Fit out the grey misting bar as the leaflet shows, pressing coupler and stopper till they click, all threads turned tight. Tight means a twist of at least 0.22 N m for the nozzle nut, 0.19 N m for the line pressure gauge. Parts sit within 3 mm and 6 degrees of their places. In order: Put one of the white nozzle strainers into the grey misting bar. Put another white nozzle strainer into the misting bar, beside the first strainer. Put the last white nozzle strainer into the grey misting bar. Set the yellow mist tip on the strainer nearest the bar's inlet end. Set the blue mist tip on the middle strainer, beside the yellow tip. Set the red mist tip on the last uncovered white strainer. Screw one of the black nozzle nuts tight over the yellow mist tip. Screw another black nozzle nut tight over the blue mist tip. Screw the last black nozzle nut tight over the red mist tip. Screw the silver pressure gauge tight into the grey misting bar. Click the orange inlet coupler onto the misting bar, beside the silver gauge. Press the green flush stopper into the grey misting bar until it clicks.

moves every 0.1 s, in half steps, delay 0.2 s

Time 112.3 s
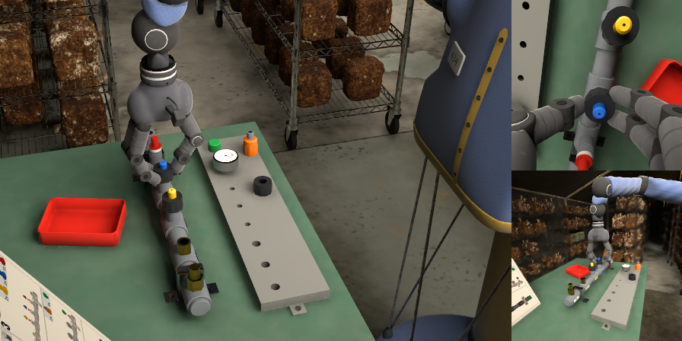C536 R462697526499600500407499462024t500477676i515524678m485523678e474589631

R503494499500500500500
hold
Rt500520492i500482494m500483494
R503494499500504500500t500509497i500492498m500493498e503492499
R503494499500508500500t500499500i500501500m500501500e505486498
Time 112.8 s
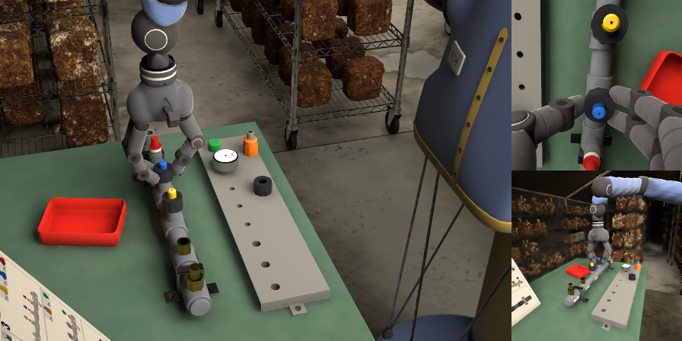C536 R462697526500600500405499468024t500477676i515524678m485523678e474590631

R504496500500494500500t500498500i500502500m500502500e505486498
R504496501500472500500t500498500i500503500m500503500e504490500
R502496501502444501500t500497500i500503500m500503500
R500498500501418503500i500502500m500503500e506486500
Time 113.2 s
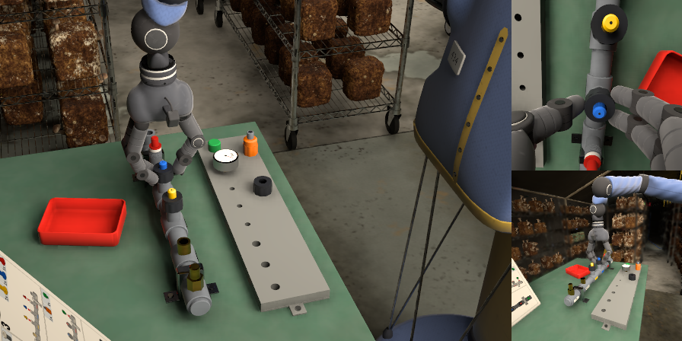C536 R462697526500600500407500462030t500474676i515527679m485526678e475587630

R500498500499406502500i500502499
R502496501502404501500t500498500e507482498
R500496500502402501500t500498500i500501500m500501500
R501498498502404501500t500498500e508480495
